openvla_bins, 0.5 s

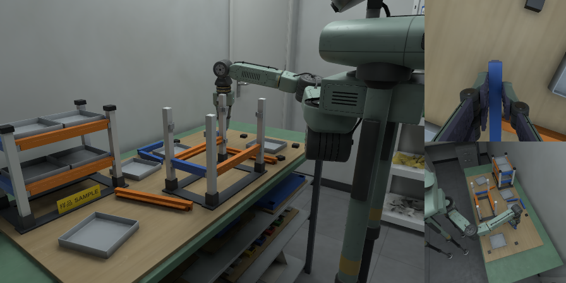R 54 -78 1364, 3 92 39, 96 8 -27, 15. Base. Camera 461, -1 -95 -31

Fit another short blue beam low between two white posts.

154 111 88 127 61 106 17 128 128 128
